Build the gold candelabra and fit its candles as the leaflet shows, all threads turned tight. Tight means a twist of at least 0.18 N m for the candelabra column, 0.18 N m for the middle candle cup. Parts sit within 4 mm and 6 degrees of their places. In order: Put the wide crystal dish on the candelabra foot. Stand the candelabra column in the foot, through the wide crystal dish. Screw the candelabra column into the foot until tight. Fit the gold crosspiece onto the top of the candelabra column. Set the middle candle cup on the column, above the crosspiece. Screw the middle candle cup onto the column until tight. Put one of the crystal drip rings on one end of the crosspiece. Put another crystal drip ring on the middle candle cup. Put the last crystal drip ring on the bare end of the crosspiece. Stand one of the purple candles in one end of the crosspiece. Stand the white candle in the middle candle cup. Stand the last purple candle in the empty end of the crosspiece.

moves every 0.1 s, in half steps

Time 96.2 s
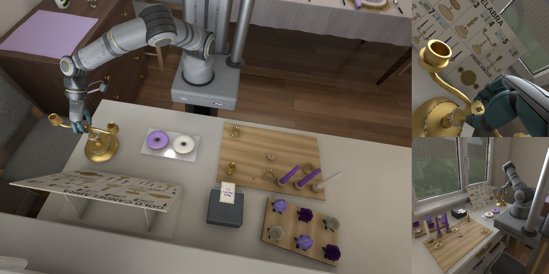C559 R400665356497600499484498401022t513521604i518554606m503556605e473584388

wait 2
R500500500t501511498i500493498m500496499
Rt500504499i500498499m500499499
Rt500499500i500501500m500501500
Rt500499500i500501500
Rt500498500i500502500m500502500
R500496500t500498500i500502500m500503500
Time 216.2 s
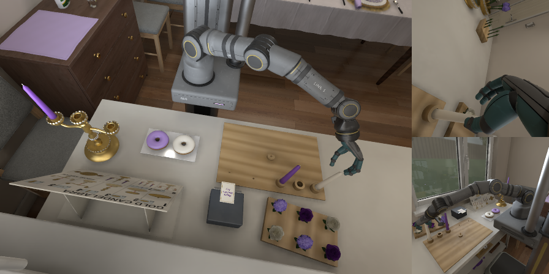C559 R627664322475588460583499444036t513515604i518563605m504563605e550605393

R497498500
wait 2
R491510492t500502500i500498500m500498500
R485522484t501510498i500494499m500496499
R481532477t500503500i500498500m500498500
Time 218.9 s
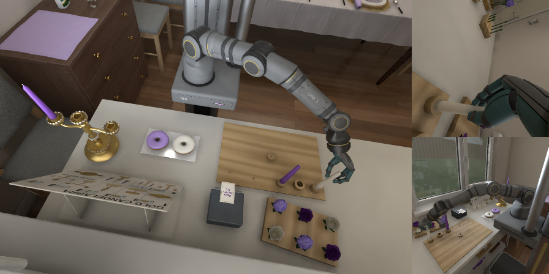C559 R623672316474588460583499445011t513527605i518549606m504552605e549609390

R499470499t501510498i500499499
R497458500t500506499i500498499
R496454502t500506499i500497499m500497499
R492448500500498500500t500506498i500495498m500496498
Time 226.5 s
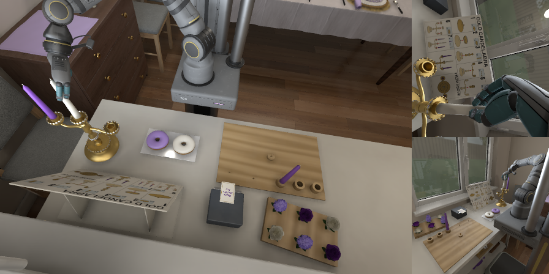C559 R401623357460591489528500404007t513530604i518547604m504551605e465570441

R500514497
R500510497
R501504499
hold
hold
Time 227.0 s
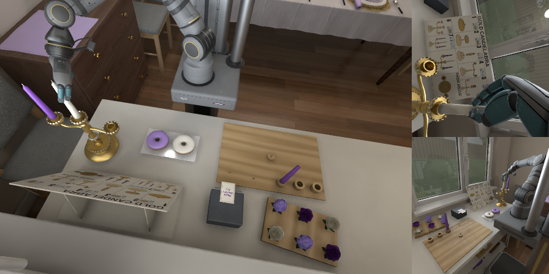C559 R401624357460591488528500404007t513530604i518547604m504551605e465571442

hold
Rt500505499i500499500m500496499
Rt500501500i500499500m500499500
Rt500499500i500501500m500501500
R499500499t500499500i500502500m500502500
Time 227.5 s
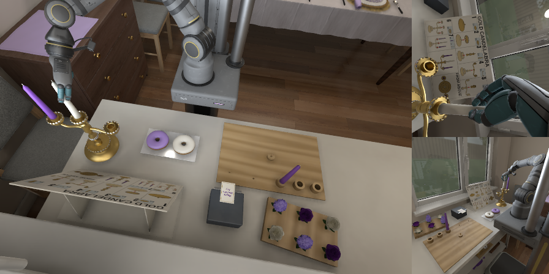C559 R401624357460591488528500404009t513528605i518547604m503552605e465571442

Rt500498500i500503500m500502500
R501496499t500497499i500504500m500503499
R514482502t500491500i500510501m500508500
R527466503t500489500i500513501m500510500
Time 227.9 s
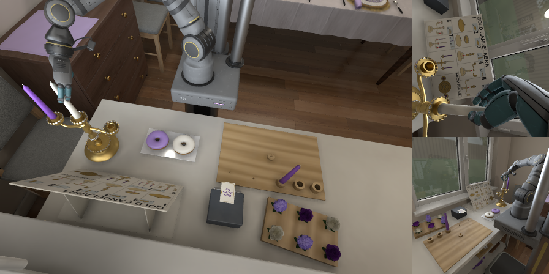C559 R402623358460591488528500404016t512525604i518552604m503556605e466570442

R538460494500498500500t500490500i500511501m500507500
R543462477500494500500i500507500
R551470449500490500500m500501500
R560476424500488500500
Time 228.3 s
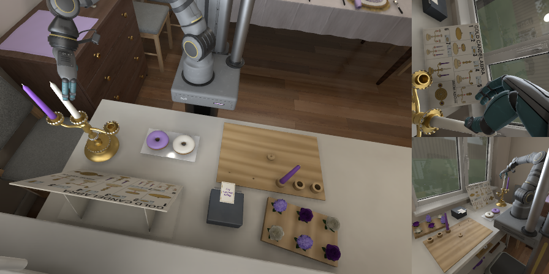C559 R410616354460591487531500405035t512515604i518563605m503563605e471567440

R573482401500484500500
R584486392499482501500
R595492392499480501500
R603494396499482501500
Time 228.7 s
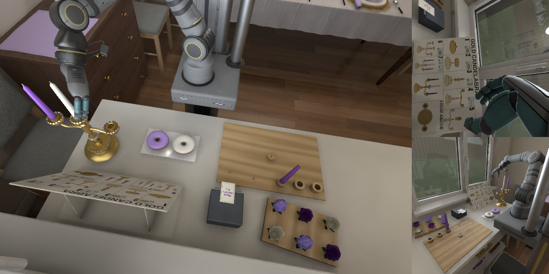C559 R425613335462591483542500409036t512515604i518563605m503563605e471566432

R609496404499482501500
R613500411499482501500
R620502421500482500500
R626504426500482500500
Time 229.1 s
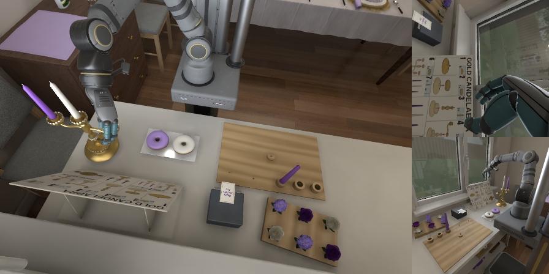C559 R447613318463590478552501415036t512515604i518563605m503563605e473566423

R631508436499484501500
R634510445497484500500
R637512456497486500500
R637514464500488500500
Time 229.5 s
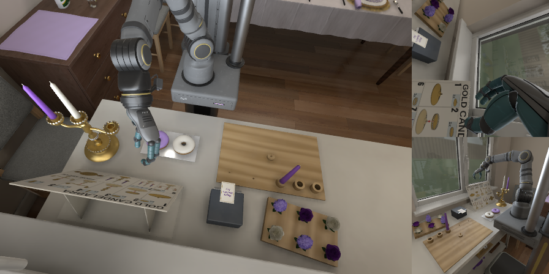C559 R472615306465590474560500420036t512515604i518563605m503563605e478566416

R641516473500488500500
R642516480499490501500
R643518488497490500500
R644522495499492499500
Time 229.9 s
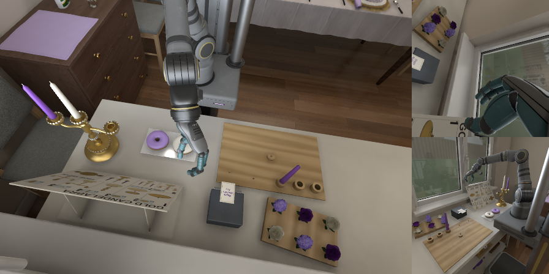C559 R499618302466590471566501424036t512515604i518563605m503563605e485565410

R643524502499494499500
R642524509499494501500
R641526517
R641530522
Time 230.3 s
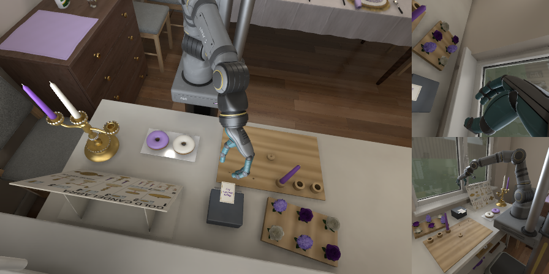C559 R526623303467589469568501427036t512515604i518563605m503563605e494565407

R640532526e542510473
R638534531
R636536536
R633538542497502500500
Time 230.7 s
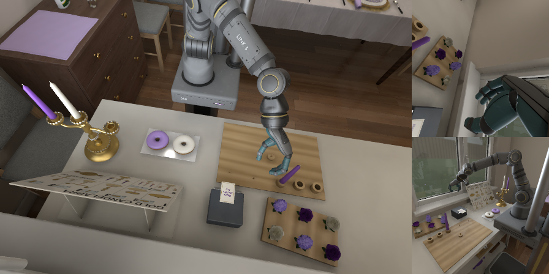C559 R553630309466589469568501427036t512515604i518563605m503563605e503567401

R632542547497504500500
R629546549
R625554551500506500500
R621560553500506500500
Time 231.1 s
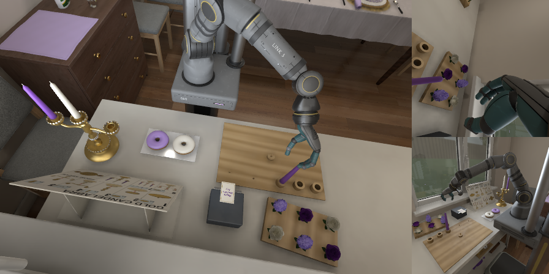C559 R577638318465589469566500425036t512515604i518563605m503563605e515572396

R609570553500506500500
R594576546499506499500
R562582533499506499500
R530584515500506500500e540544480
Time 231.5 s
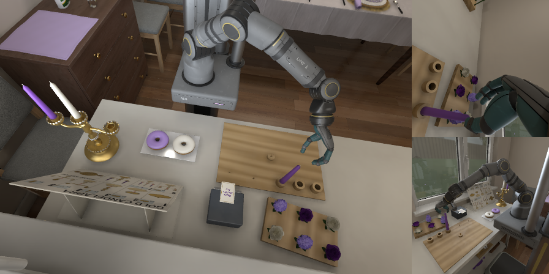C559 R596653326464588471563500422036t512515604i518563605m503563605e529581392

R500570497500504500500
R485550486
R484526488
R490510493
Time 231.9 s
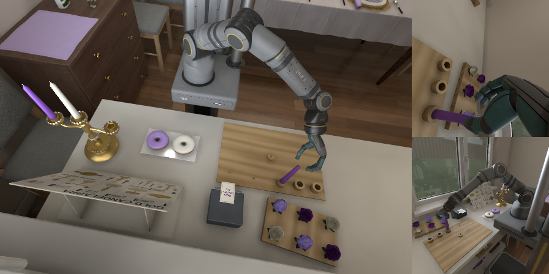C559 R595663325463588471561500421036t512515604i518563605m503563605e531585389

hold
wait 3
R497498500
R496498502
hold
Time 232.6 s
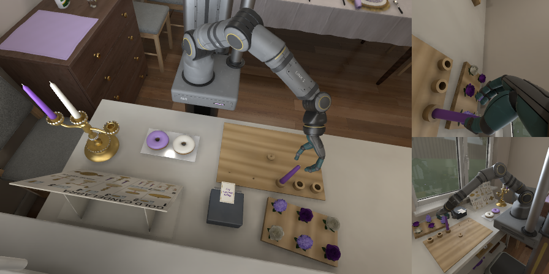C559 R595664325463588471562500421036t512515604i518563605m503563605e531585389

hold
hold
R490510493t500503500i500498500m500497500
R483524486497500500500t501504500m500499500
R477532481t501515498i499491499m500495499
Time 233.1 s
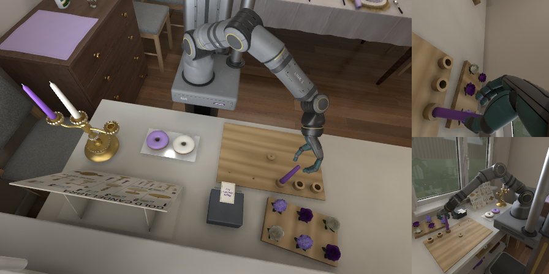C559 R593666324463588471561500421032t513517604i518562605m503562605e531585389

R475532480t500503500i500497500m500497500
R475528482t501511498i500493499m500495499
R481522488t500495501i500502501m500500501
R488512492
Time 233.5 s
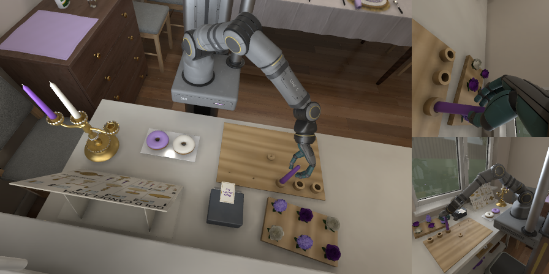C559 R589671321463588470562499421018t513526603i518556605m503558605e531587387

Ri500503501
hold
R499498501
hold
Rt500505500i500494500m500494500
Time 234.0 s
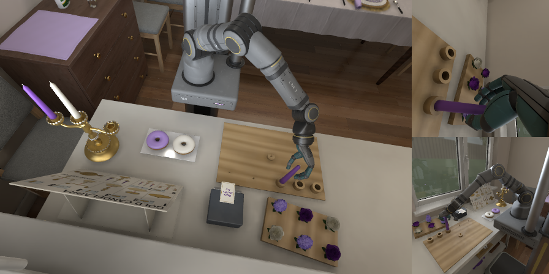C559 R589672321463588470562499421027t513520604i518559606m503559606e531587387

hold
Ri500494500m500494500
R499498499500502500500t500504500i500494500m500494500
Rt500503500i500494500m500494500
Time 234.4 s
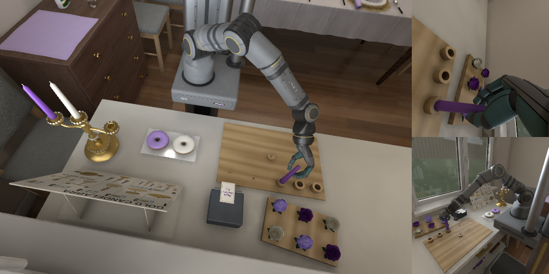C559 R589672321463588470561499421015t513525604i518552606m503553606e531587387

R499498499500500500500t500504500i500494499m500494499
Rt499499500i500493499
R497500500500498500500t500503499i500497499m500498499
Rt500508498i500496499m500498499
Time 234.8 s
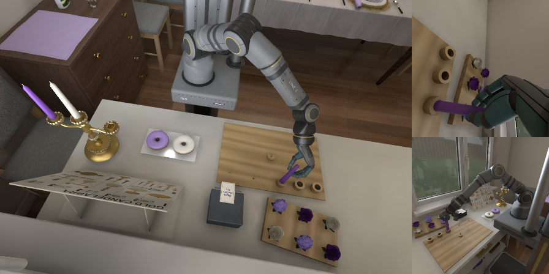C559 R589672320463588470561499421011t513524605i518547606m503548605e531587387

Rt501513497i499496498m500498499
R497490500t501510498i499497499
R497476500i499496499m500497499
R499462499i500495498m501496498
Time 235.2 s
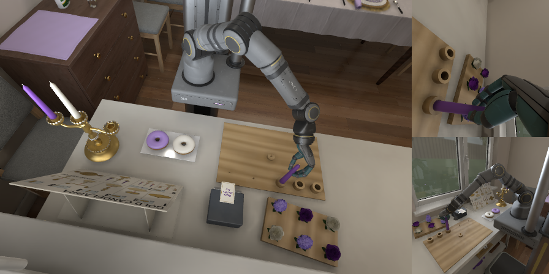C559 R589670321463588470562500421010t513527605i517548606m503549606e530586387

R499456499i500494498
R492452500
R482448502500494500500
R460444501500488500500
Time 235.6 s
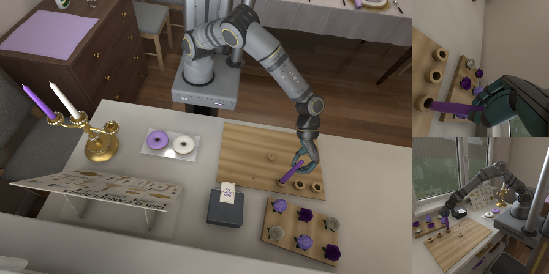C559 R588662321463588470563499422009t513526605i518547605m504549605e527582390

R433442498500484500500
R408444496501480499500
R389450492503478500500t501510497
R379456488503478500500t501511497i500494498
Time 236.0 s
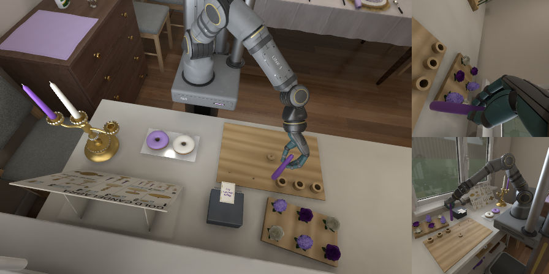C559 R573651320468588466572499430009t513526605i518547605m504549605e514571397

R375462484501478499500t501512496m500495498
R375468482501478499500
R372474479503478500500t501510497i499494498m500496499
R372476476501480501500t501511496i499493497m500495498
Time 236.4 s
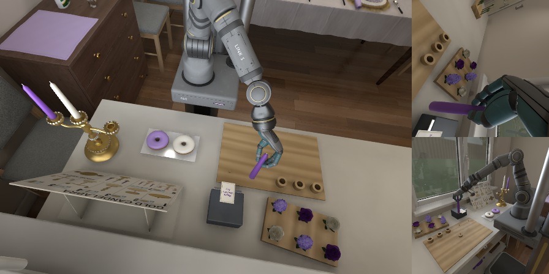C559 R550645317473589462581500442009t513527604i518547606m504549606e501565405

R372478473501482501500
R370476472500482500500
R370474472501482499500t501508498i499496499m500496499e374536503
R369472473501484499500t501509498e379546510
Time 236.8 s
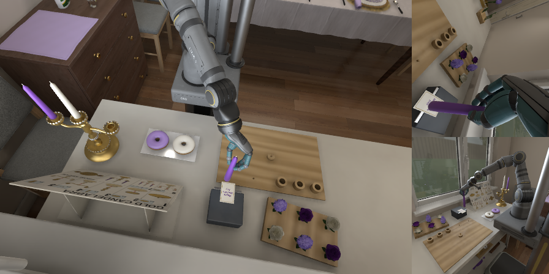C559 R526641312478589460588500452009t513527604i518547605m503549606e479569406

R370474477501486499500t501508498
R371472483500490500500
R372470487500492500500t501509497i500494498m500496498
R375468493501492501500t501510497
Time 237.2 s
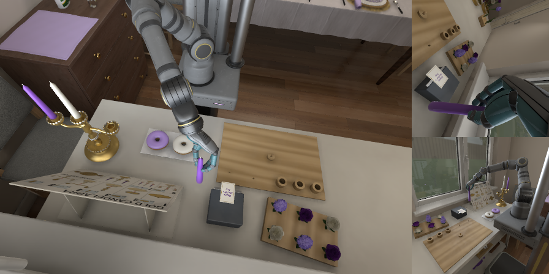C559 R502636309482589459591499459009t513526604i518548606m503549606e460578409

R377466500503494500500t501511496i500493497m500495497
R379462510
R380458520m501496498
R385454529i499494498
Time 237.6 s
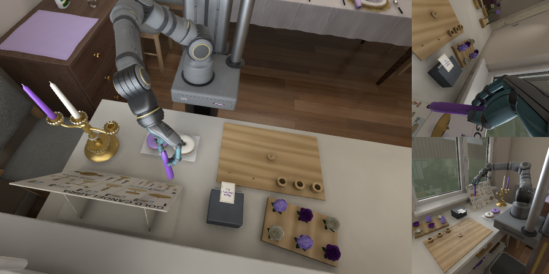C559 R479629310483590459592500461008t513526604i518547605m503548605e452584414

R390452539
R394452549503502500500
R397452557503506500500
R403452566503508500500
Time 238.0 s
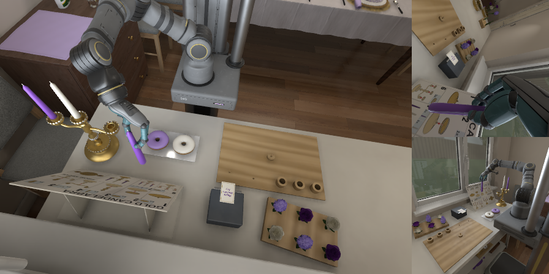C559 R459620319483590460592500460009t513527604i518547605m504549605e448586423

R408454572503508500500
R411458578503510500500
R412466585503512500500e496504560
R417476589503512500500
